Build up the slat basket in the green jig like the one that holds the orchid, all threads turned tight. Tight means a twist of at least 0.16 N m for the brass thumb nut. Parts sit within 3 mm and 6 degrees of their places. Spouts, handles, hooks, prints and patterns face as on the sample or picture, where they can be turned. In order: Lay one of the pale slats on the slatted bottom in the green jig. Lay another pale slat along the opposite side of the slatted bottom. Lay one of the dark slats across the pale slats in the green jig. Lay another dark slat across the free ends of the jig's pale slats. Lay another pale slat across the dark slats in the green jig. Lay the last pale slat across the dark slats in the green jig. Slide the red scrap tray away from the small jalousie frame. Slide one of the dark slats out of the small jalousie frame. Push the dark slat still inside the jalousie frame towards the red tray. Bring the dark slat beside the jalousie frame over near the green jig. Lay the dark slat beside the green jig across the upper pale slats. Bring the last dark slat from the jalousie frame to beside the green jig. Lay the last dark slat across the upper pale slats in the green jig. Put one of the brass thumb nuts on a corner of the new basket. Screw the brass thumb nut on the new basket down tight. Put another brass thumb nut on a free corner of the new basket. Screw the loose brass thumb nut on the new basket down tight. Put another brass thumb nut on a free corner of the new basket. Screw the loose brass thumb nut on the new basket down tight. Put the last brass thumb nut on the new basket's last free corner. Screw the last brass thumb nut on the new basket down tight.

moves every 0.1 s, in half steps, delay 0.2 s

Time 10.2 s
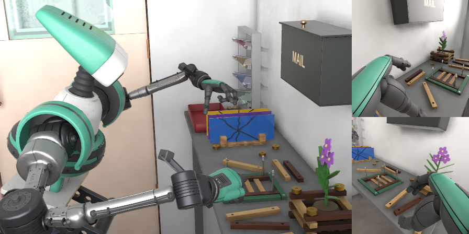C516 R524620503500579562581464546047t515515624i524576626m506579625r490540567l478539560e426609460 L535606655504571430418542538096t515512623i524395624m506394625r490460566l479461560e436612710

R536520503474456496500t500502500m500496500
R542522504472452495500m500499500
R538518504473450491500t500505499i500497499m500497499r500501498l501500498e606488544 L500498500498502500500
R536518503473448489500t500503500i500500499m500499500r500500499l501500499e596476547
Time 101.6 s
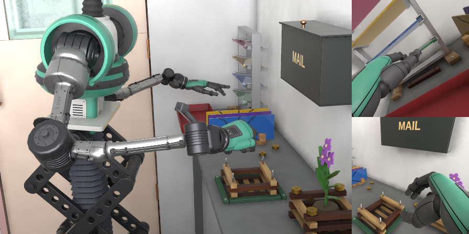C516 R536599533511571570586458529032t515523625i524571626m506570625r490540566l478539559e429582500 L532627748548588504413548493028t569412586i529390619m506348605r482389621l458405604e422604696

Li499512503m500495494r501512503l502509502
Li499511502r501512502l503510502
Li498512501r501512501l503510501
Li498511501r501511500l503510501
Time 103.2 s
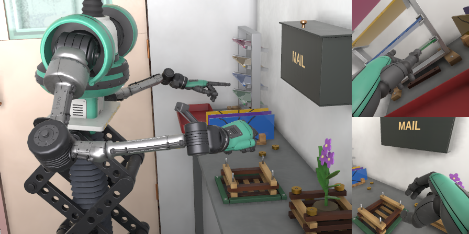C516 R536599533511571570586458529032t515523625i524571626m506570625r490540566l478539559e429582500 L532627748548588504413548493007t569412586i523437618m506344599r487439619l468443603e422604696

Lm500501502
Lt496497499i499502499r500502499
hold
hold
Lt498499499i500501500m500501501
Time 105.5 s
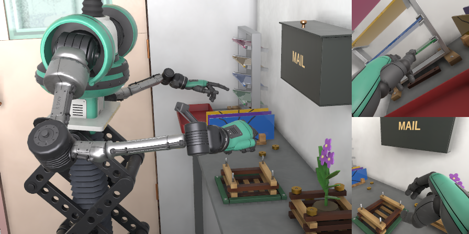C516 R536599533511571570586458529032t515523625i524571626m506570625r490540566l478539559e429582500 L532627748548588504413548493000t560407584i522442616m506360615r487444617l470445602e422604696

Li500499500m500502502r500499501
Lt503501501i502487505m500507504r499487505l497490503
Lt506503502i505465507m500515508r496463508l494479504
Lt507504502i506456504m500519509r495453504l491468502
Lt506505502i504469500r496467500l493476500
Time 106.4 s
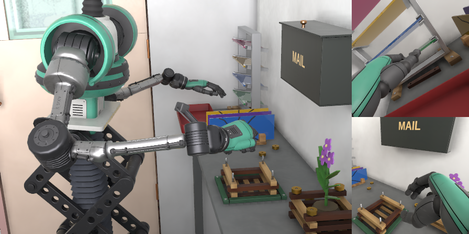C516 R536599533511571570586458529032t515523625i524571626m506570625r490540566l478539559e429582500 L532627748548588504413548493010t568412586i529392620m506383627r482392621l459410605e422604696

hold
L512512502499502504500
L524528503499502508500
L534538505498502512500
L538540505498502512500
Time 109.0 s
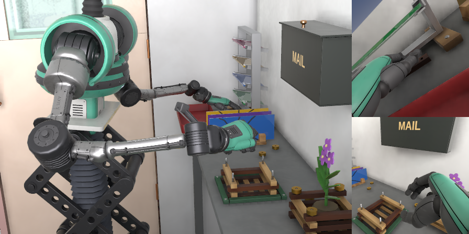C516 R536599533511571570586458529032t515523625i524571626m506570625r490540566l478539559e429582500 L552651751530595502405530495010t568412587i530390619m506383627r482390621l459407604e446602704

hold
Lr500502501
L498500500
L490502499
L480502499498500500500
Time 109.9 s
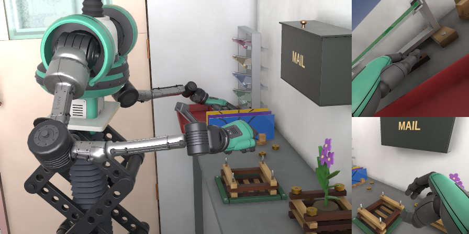C516 R536599533511571570586458529032t515523625i524571626m506570625r490540566l478539559e429582500 L547652751530595501405530495011t568412587i530390619m506383627r482391621l459407604e442603704

L478500499r499500500
L478500499r500499500
L476500499
L480500497
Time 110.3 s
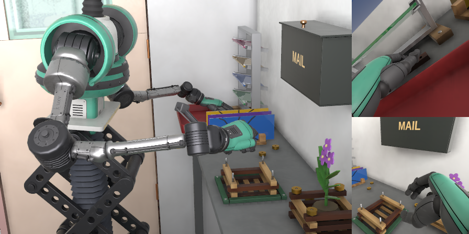C516 R536599533511571570586458529032t515523625i524571626m506570625r490540566l478539559e429582500 L543652750530595501405530495011t568412587i530390619m506383627r481390621l459407604e438603703

L488500498r500501500
hold
hold
hold
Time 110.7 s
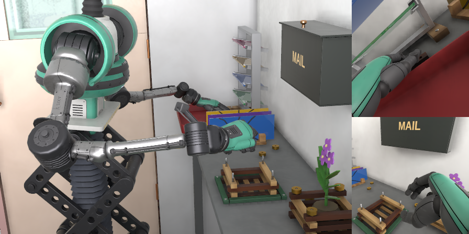C516 R536599533511571570586458529032t515523625i524571626m506570625r490540566l478539559e429582500 L540652750530595501405530495011t568412587i530390619m506383627r482391621l459407604e435603702

L502492502
L504484503501500496500i500494498m500493498r499494498l499495498
L505480505501500490500i502486494m500484493r498485493l497488495
L508482503502498484500l497489495
L515484506501498480500i501492496
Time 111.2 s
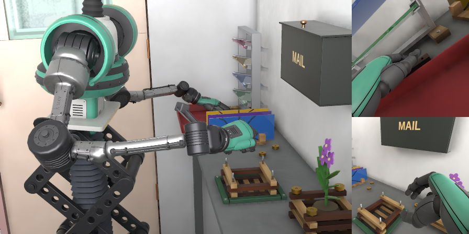C516 R536599533511571570586458529032t515523625i524571626m506570625r490540566l478539559e429582500 L541650750532595501405532495014t568412587i530387618m506380626r481388620l458404604e435603702

L523490509501498478500
L533500508501498480500
L539508509502498484500
L543510508502498486500
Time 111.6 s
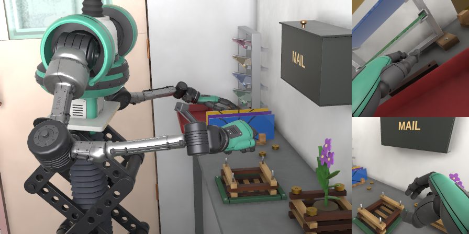C516 R536599533511571570586458529032t515523625i524571626m506570625r490540566l478539559e429582500 L545647752546589503411546495025t568412587i531376613m506368620r480376614l456395599e438605699

L545510508502498488500
L546508506501498492500
L544506506501500494500
L542506506
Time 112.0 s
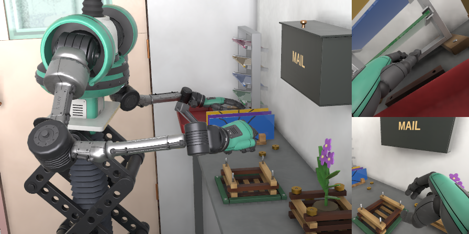C516 R536599533511571570586458529032t515523625i524571626m506570625r490540566l478539559e429582500 L555649754554584504416554494025t568412587i531376613m506368620r480376614l456395599e449605699

L540506505
L538506505
L534504505498500500500
L532504502
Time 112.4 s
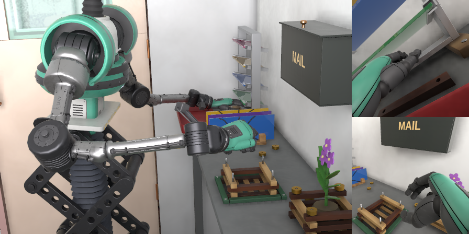C516 R536599533511571570586458529032t515523625i524571626m506570625r490540566l478539559e429582500 L564650755556583504417556494025t568412587i531376613m506368620r480376614l456395599e458602701

L530504502498502502500
L526504503498502502500
L520504505496502501500
L516506502496502501500
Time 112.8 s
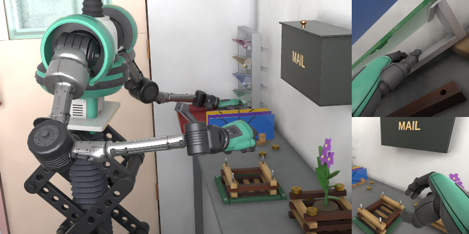C516 R536599533511571570586458529032t515523625i524571626m506570625r490540566l478539559e429582500 L571651756555583502417555494025t568412587i531376613m506368620r480376614l456395599e466598703

L514504502496504501500
hold
hold
hold
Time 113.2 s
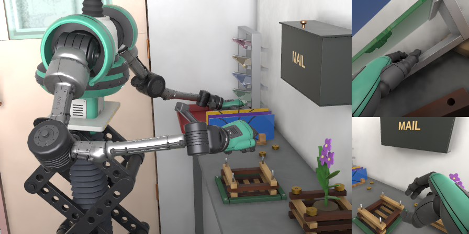C516 R536599533511571570586458529032t515523625i524571626m506570625r490540566l478539559e429582500 L574652756555584498416554494025t568412587i531376613m506368620r480376614l456395599e472594705

hold
L502498500498498500500i499510505m500512506r502513506l502509504
L502496502
L504496503i499510504m500512505r502512506l502509504
L506498501i500500499m500501500r500502501l500501501
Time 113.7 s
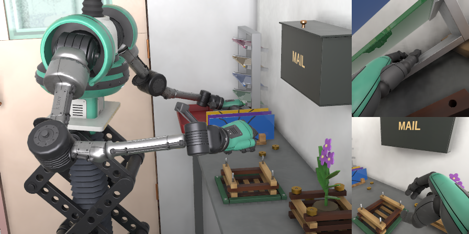C516 R536599533511571570586458529032t515523625i524571626m506570625r490540566l478539559e429582500 L574652756555584498416554493020t568412587i531381616m506373623r481382617l457399601e472594705

L508498501t499499499i500501500m500502501r500502501l501502501
L506500501498500502500t497497499i499503502m500504502r500503501l501502501
L506500501t496497499i499505503l501503501
L506500501498502502500t496497499r500503501
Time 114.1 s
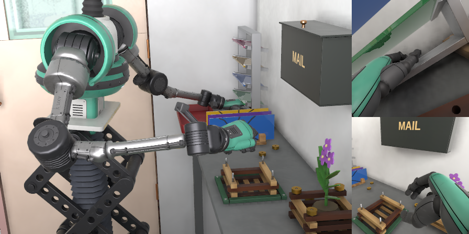C516 R536599533511571570586458529032t515523625i524571626m506570625r490540566l478539559e429582500 L575652756555584498416554493014t568412586i530386617m506379625r481389621l458404604e473592706

L506500501t503502501i500502500m500501500r500499500
L508500501t504503501
hold
Lm500499500
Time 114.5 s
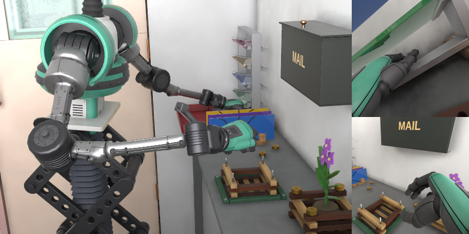C516 R536599533511571570586458529032t515523625i524571626m506570625r490540566l478539559e429582500 L577652756554584496416553493008t567410586i529391620m506384627r482391622l459406604e476590707

hold
hold
L500502500500500502500
L500502500499500506500
L502502500499500508500
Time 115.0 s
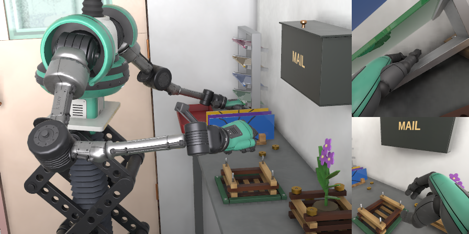C516 R536599533511571570586458529032t515523625i524571626m506570625r490540566l478539559e429582500 L577653757553585496415552493010t569412587i529391619m506383627r482390621l459406604e477589708

L500502500501500508500
L498502500501500508500
L494500499
L490500499499500504500r500501500
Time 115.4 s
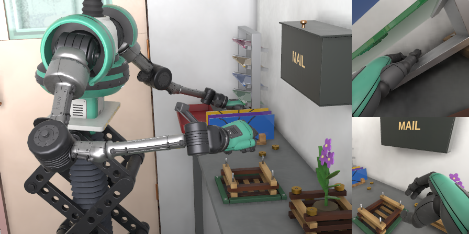C516 R536599533511571570586458529032t515523625i524571626m506570625r490540566l478539559e429582500 L577653756548588496412548493011t569412587i529390619m506383627r482389621l459406604e477589708

L488500498
L490500499i500501501
L494500499500502502500r500501500
L500500500
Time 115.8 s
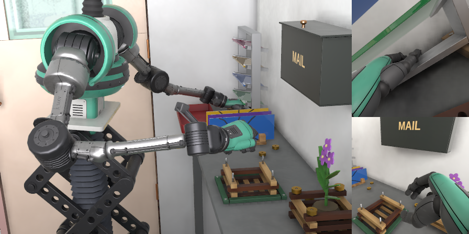C516 R536599533511571570586458529032t515523625i524571626m506570625r490540566l478539559e429582500 L575653756547588496412546493011t569412587i529389619m506383627r482390621l459406604e473591707

L506500501500500502500
L510502499i500502501
L510502499499500504500
L506502501499500506500i500503501
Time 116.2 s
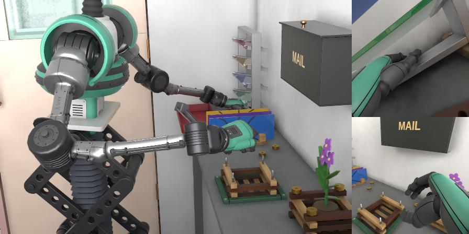C516 R536599533511571570586458529032t515523625i524571626m506570625r490540566l478539559e429582500 L576653756546589496411545493011t569412587i529389619m506383627r482391621l459406604e475590708

L502502502501500506500
hold
L498500500
Li499504501
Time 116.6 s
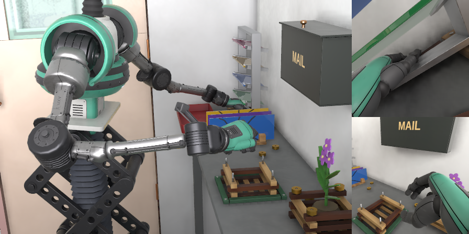C516 R536599533511571570586458529032t515523625i524571626m506570625r490540566l478539559e429582500 L577653756543590496410542493011t569412587i530389620m506383627r482391621l459406604e476589709

hold
hold
Li499504501
L500502500500498500500
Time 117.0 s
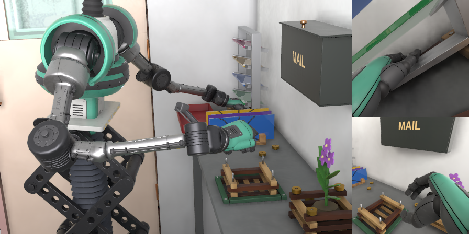C516 R536599533511571570586458529032t515523625i524571626m506570625r490540566l478539559e429582500 L576653756543590496410542493011t569412587i529390619m506383627r482391621l459406604e476589709

L502502498500492500500
L503500494500488500500i499504501
L505498491500484500500i500499500
L505498491500484500500i501498500
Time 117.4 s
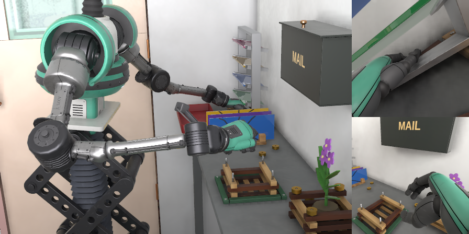C516 R536599533511571570586458529032t515523625i524571626m506570625r490540566l478539559e429582500 L577654756543590498410542489009t569412586i528393620m506383627r482391621l459406604e474591707

L503500492502488502500i501497499
hold
L500500500502498502500
hold
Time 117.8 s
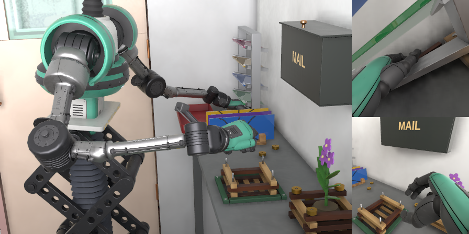C516 R536599533511571570586458529032t515523625i524571626m506570625r490540566l478539559e429582500 L577654754542591502411541481010t569412587i529391620m506383627r482391621l459406604e471595705

hold
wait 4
Lt500501500
Re500504498 Le496510501
hold
